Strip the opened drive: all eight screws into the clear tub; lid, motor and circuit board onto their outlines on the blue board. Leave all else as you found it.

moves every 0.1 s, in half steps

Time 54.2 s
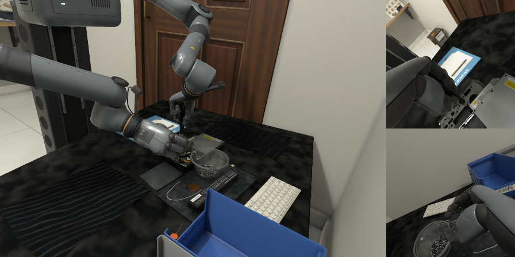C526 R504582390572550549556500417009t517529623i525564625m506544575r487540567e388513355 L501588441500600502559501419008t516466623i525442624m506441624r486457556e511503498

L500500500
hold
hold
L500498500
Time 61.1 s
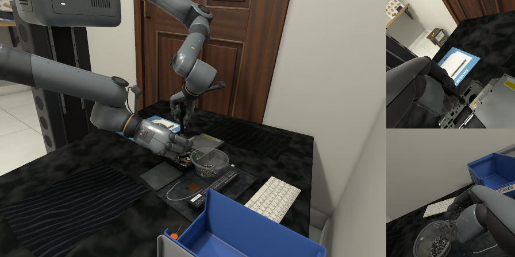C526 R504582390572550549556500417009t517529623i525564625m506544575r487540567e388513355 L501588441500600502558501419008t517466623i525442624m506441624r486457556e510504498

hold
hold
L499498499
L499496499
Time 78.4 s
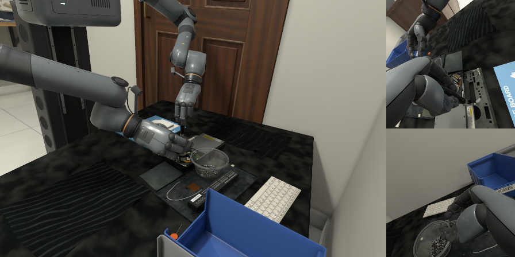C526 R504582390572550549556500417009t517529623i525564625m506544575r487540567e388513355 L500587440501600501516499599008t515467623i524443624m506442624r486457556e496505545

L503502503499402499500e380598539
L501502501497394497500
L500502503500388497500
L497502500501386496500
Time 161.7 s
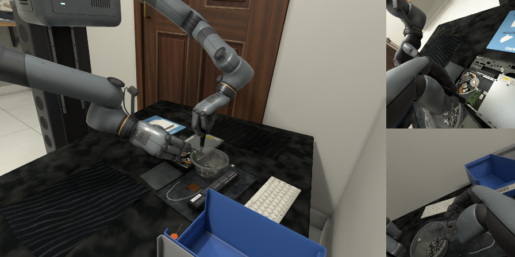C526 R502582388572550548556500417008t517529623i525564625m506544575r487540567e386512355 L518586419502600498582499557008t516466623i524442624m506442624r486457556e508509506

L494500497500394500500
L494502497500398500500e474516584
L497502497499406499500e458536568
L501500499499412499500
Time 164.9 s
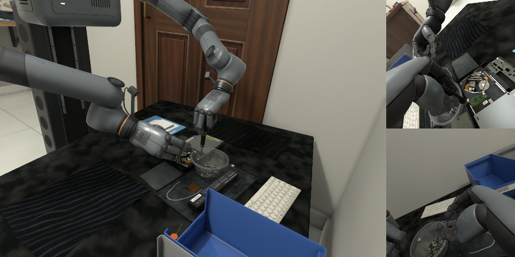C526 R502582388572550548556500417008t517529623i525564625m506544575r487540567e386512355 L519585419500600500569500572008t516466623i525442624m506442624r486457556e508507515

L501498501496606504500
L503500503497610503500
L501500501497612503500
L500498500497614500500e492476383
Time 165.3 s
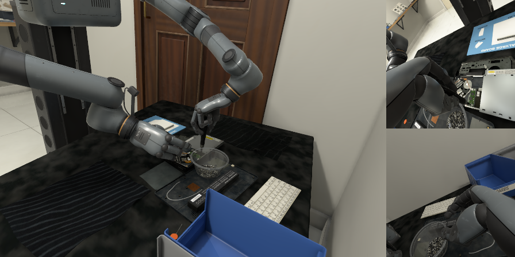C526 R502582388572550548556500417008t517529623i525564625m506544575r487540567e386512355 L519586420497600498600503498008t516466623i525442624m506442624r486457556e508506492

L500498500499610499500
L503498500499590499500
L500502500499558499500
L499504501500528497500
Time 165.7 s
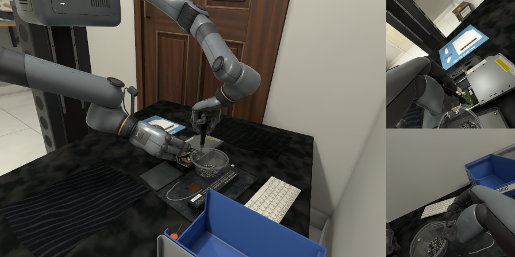C526 R502582388572550548556500417008t517529623i525564625m506544575r487540567e386512355 L520586420498600498583501445008t516466623i525442624m506442624r486457556e505503477

L499504501
hold
L500502500
L499500499
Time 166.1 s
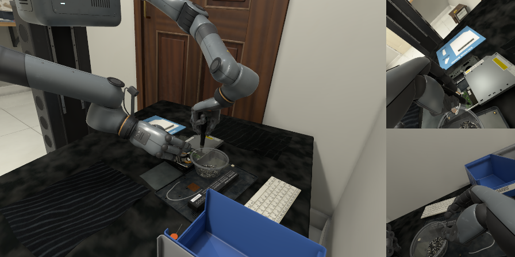C526 R502582388572550548556500417008t517529623i525564625m506544575r487540567e386512355 L520586420498600498582500443008t516466623i525442624m506442624r486457556e505503476

hold
hold
L500498500
L499494499
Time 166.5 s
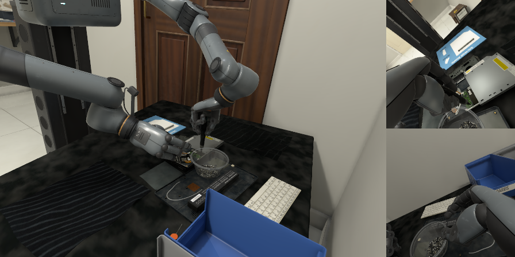C526 R502582388572550548556500417008t517529623i525564625m506544575r487540567e386512355 L519586420498600498582500443008t516466623i525442624m506442624r486457556e505503476

L500498500i498520491
L500504500
hold
hold
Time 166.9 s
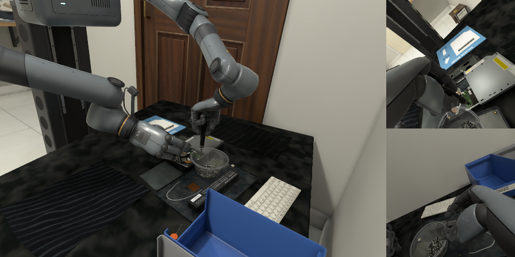C526 R502582388572550548556500417008t517529623i525564625m506544575r487540567e386512355 L519586420498600498582500443008t516466623i525442624m506442624r486457556e505503476

hold
hold
hold
hold
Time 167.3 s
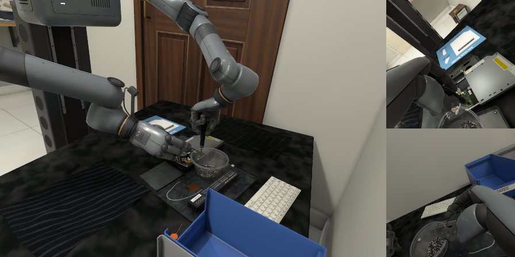C526 R502582388572550548556500417008t517529623i525564625m506544575r487540567e386512355 L519586420498600498582500443008t516466623i525442624m506442624r486457556e505503476

hold
hold
L500500500499498501500
L500502500499482501500e507496510
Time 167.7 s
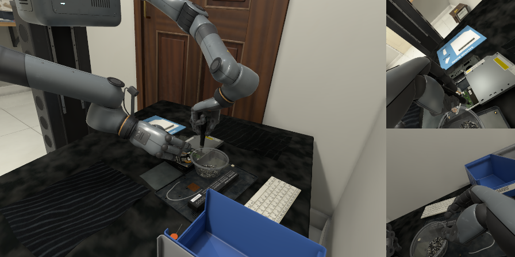C526 R502582388572550548556500417008t517529623i525564625m506544575r487540567e386512355 L519586420498600498584501445008t516466623i525442624m506442624r486457556e505503476

L500504503500460500500
L500502503500428500500
L497502503500404500500
L497502503500394500500e518510607
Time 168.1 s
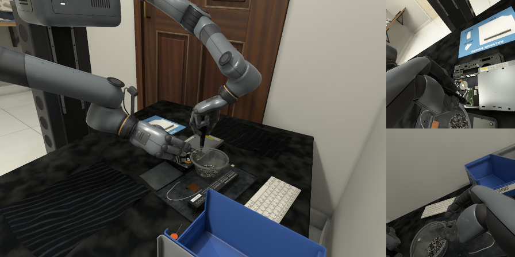C526 R502582388572550548556500417008t517529623i525564625m506544575r487540567e386512355 L519587420500600497600500499008t516466623i525442624m506442624r486457556e508504488

L497502503500390500500
L496500499500388500500
L496500496500390500500
L496502496499398499500
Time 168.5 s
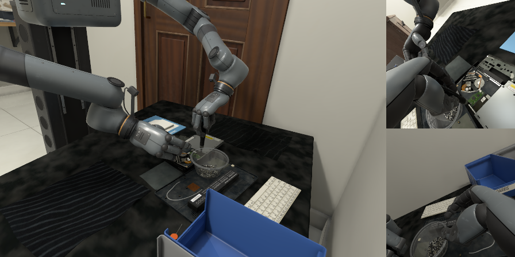C526 R502582388572550548556500417008t517529623i525564625m506544575r487540567e386512355 L518586419502600499568499573008t516466623i525442624m506442624r486457556e509506511

L496502496499404499500
L497502497499412499500e471522564
L500500497499416499500
L503500500499414499500e441564543
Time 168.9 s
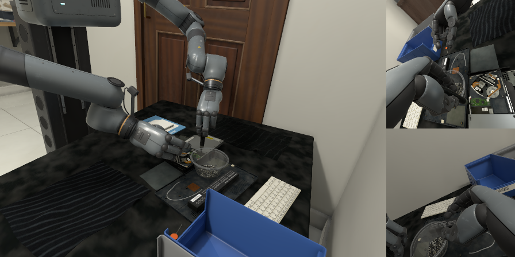C526 R502582388572550548556500417008t517529623i525564625m506544575r487540567e386512355 L518586419503600500509499600008t516466623i525442624m506442624r486457556e504509525

L506502500499410499500
L504502501500404497500
L501502501500396497500
L500502500501390496500
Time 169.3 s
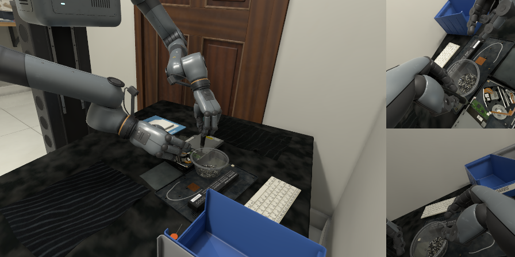C526 R502582388572550548556500417008t517529623i525564625m506544575r487540567e386512355 L518585418501600502440500580008t516466623i525442624m506442624r486457556e486528527

L500502497501388496500
L500504497501390496500
L500504500503388497500
L499504501503390497500e461520394
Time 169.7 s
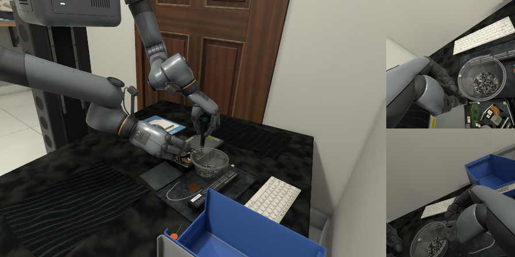C526 R502582388572550548556500417008t517529623i525564625m506544575r487540567e386512355 L519585418500600502400500510008t516466623i524442624m506442624r486457556e470541509

L500504500503388497500
L500500500503406497500e479496401
L500494500503434500500
L501492501503490500500
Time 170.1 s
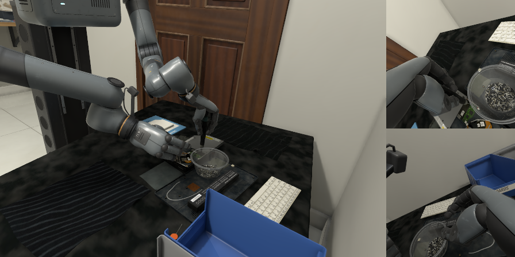C526 R502582388572550548556500417008t517529623i525564625m506544575r487540567e386512355 L519584418499600503412500453008t516466623i525442624m506442624r486457556e465541490

L500494500503558503500
L501496501501598504500
L500498500500612506500
L500498500499612507500
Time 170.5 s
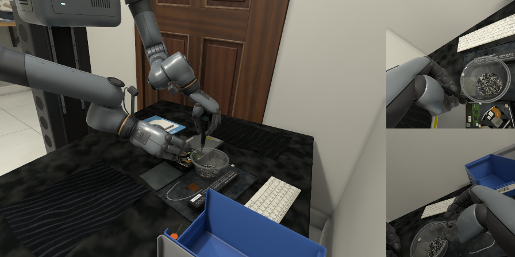C526 R502582388572550548556500417008t517529623i525564625m506544575r487540567e386512355 L519584418499600505403498523008t516466623i525442624m506442624r486457556e470541506

L501498499497612506500
L501498499496612504500e566452584
L500498503496612504500
L503496503494610506500
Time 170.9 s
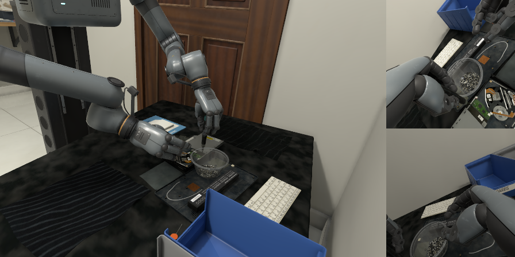C526 R502582388572550548556500417008t517529623i525564625m506544575r487540567e386512355 L519584418500600505451496587008t516466623i525442624m506442624r486457556e483531524

L504496501494606506500
L503496500494602506500
L497496497494600506500
L494496494496600504500
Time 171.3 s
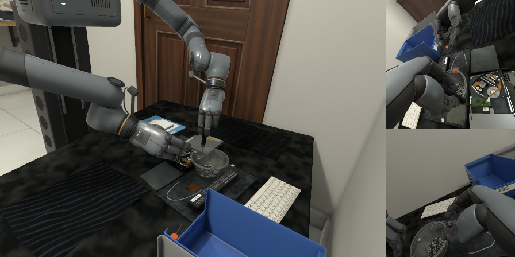C526 R502582388572550548556500417008t517529623i525564625m506544575r487540567e386512355 L519585418500600503516497599008t516466623i525442624m506442624r486457556e501514524

L494496497496602504500
L497496500494602506500
L501498501493608507500
L503500503494612506500
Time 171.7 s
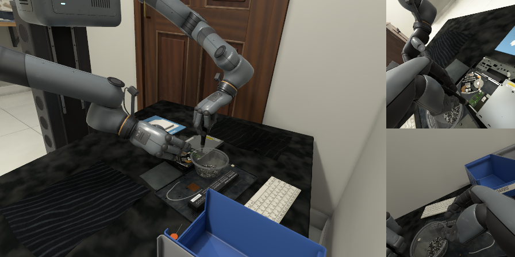C526 R502582388572550548556500417008t517529623i525564625m506544575r487540567e386512355 L519585419499600499586502551008t516466623i525442624m506442624r486457556e507510508

L503498503496612504500
L501498501496614501500e498476383
L499498501496612499500
L500498500496604499500e485476412
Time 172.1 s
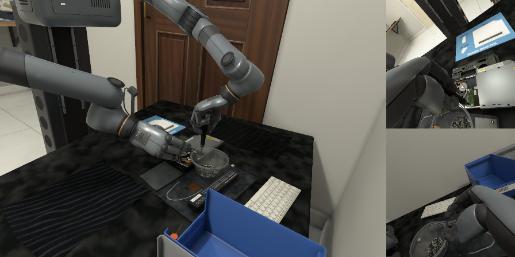C526 R502582388572550548556500417008t517529623i525564625m506544575r487540567e386512355 L520585420497600498598502480008t516466623i525442624m506442624r486457556e507506485

L499500501499578499500
L499502501500544497500
L499504501500520497500
L500504500
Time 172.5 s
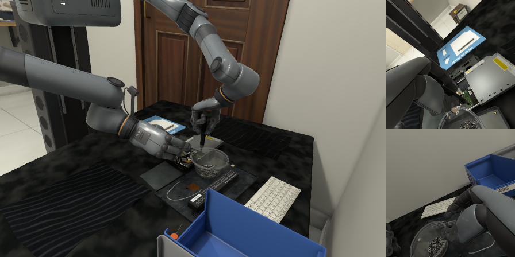C526 R502582388572550548556500417008t517529623i525564625m506544575r487540567e386512355 L520586420498600498582501443008t516466623i525442624m506442624r486457556e505504477

L500502500
L499500499
hold
hold
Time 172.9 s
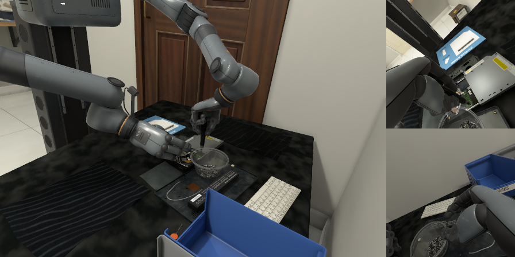C526 R502582388572550548556500417008t517529623i525564625m506544575r487540567e386512355 L520586420498600498582501443008t516466623i525442624m506442624r486457556e504504477

hold
hold
hold
hold
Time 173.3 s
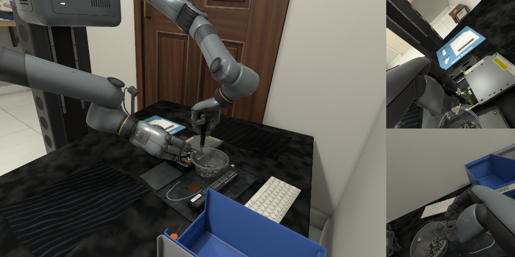C526 R502582388572550548556500417008t517529623i525564625m506544575r487540567e386512355 L520586420498600498582501443008t516466623i525442624m506442624r486457556e504504477

hold
L500502500499480501500
L499504501499458501500
L499504504500430500500
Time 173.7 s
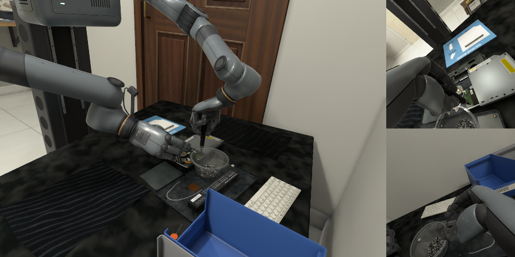C526 R502582388572550548556500417008t517529623i525564625m506544575r487540567e386512355 L519586420498600497590501456008t516466623i525442624m506442624r486457556e505505479

L497502503501404499500
L497500500500394500500e515512607
L497502500500390500500
L496502499500390500500
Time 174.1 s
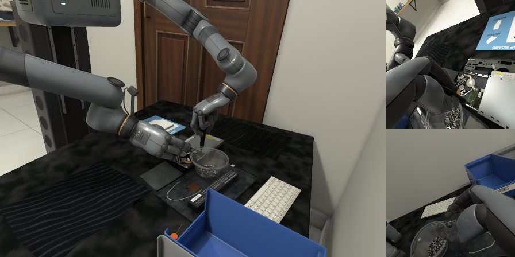C526 R502582388572550548556500417008t517529623i525564625m506544575r487540567e386512355 L519587420501600497592500540008t516466623i524442624m506442624r486457556e508508500

L494500497500390500500
L496500496499396499500
L496502496499402499500e474514581
L497502497499406499500e458534565
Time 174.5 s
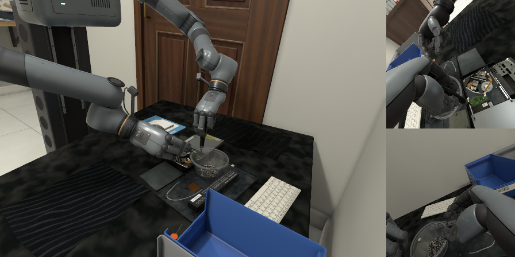C526 R502582388572550548556500417008t517529623i525564625m506544575r487540567e386512355 L518586419503600499539499592008t516466623i525442624m506442624r486457556e505510520

L501500499499410499500
L503502500499408499500e432566535
L504502501499406499500
L503502500500400497500
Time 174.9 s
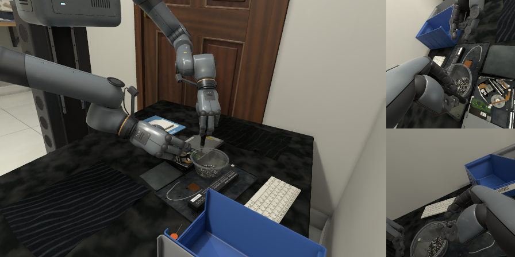C526 R502582388572550548556500417008t517529623i525564625m506544575r487540567e386512355 L519585419502600501471500596008t516466623i524442624m506442624r486457556e491523528

L500502500500392497500
L499504499500390497500
L500504497501388496500
L497504497503390497500
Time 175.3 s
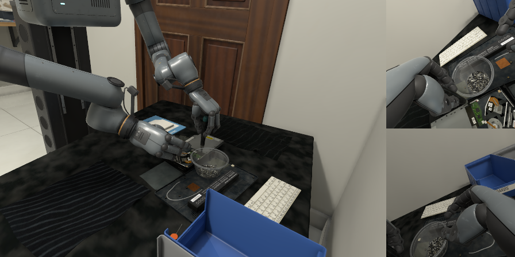C526 R502582388572550548556500417008t517529623i525564625m506544575r487540567e386512355 L519585418501600502410500545008t516466623i525442624m506442624r486457556e470540517

L497504497503390497500e454524401
L499504499503388497500e498500405
L500504500503392497500e509490402
L503500500501412499500
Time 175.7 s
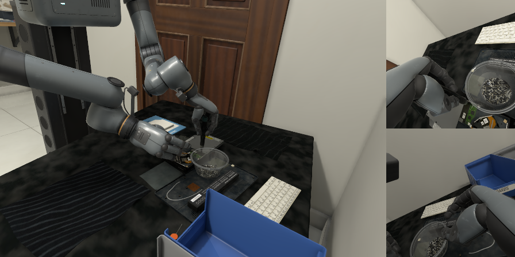C526 R502582388572550548556500417008t517529623i525564625m506544575r487540567e386512355 L519585418500600503405500467008t516466623i524442624m506442624r486457556e466541497

L501494499503442500500
L500492500501502501500
L500494503500568503500
L500496503501604504500
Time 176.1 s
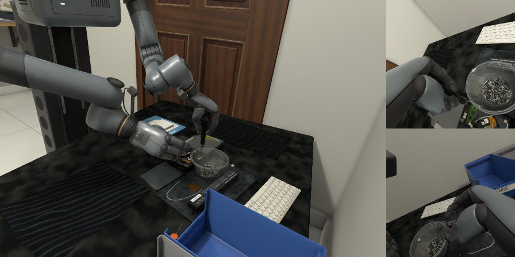C526 R502582388572550548556500417008t517529623i525564625m506544575r487540567e386512355 L519584418499600504401499484008t516466623i525442624m506442624r486457556e466541496

L501496501501612504500
L500498497499612504500
L500498497496612504500e557464596
L499498501496612504500
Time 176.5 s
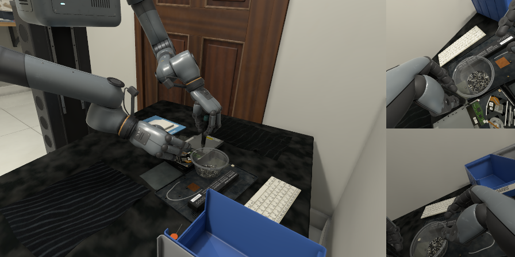C526 R502582388572550548556500417008t517529623i525564625m506544575r487540567e386512355 L519584418500600505422497563008t516466623i525442624m506442624r486457556e476537517

L501498504496612504500
L503496503496610504500
L503496500496604504500
L501496499494602503500
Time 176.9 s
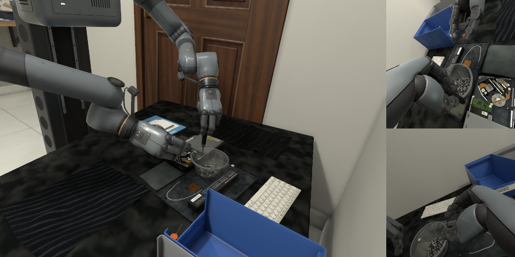C526 R502582388572550548556500417008t517529623i525564625m506544575r487540567e386512355 L519584419502600503492497600008t516466623i525442624m506442624r486457556e493522527

L497496497496598504500
L496496496496598504500
L496496499496600504500
L496498501496604504500
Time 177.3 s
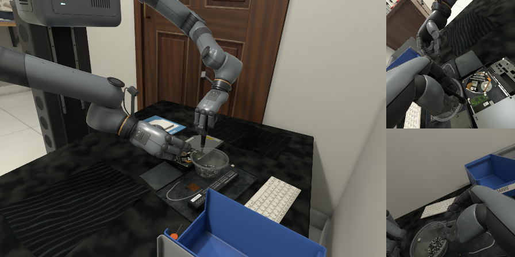C526 R502582388572550548556500417008t517529623i525564625m506544575r487540567e386512355 L519585419501600500561499579008t516466623i525442624m506442624r486457556e506510518

L500498503496608504500
L503498503496610504500
L504498501496612504500
L501498501497612503500e498474380
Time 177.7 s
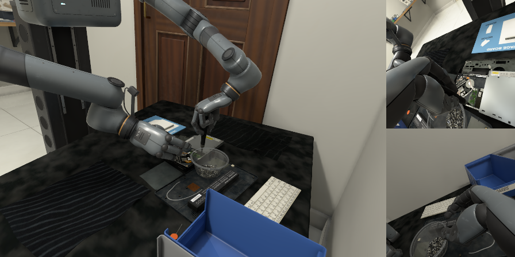C526 R502582388572550548556500417008t517529623i525564625m506544575r487540567e386512355 L519585420498600497600503508008t516466623i525442624m506442624r486457556e508508496

L500498500497612500500
L500498500497602497500
L500502500500574497500
L500504500500542497500e494490472
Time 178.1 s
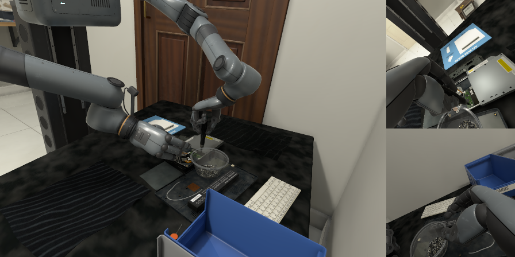C526 R502582388572550548556500417008t517529623i525564625m506544575r487540567e386512355 L520586420497600497585501447008t516466623i525442624m506442624r486457556e505504478

L499504501
L499502501500504500500
hold
hold
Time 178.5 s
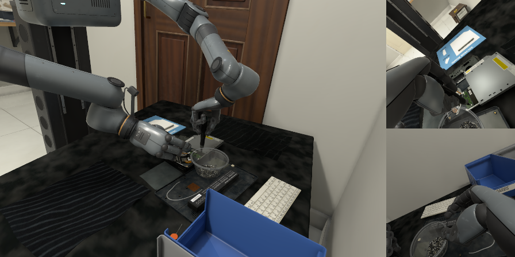C526 R502582388572550548556500417008t517529623i525564625m506544575r487540567e386512355 L520586420497600497582501443008t516466623i525442624m506442624r486457556e505504477

hold
L500498500
L500494500
hold
